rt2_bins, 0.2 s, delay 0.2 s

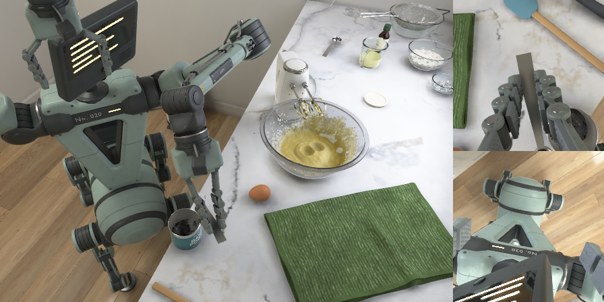R 280 -7 304, 0 0 -100, 0 -100 0, 116. L 625 165 144, 53 1 -85, 4 -100 1, 15. Camera 960 48 720, -63 27 -73, 39 92 0

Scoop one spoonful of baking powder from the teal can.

0 128 128 128 128 128 128 0 123 163 135 128 144 137 254
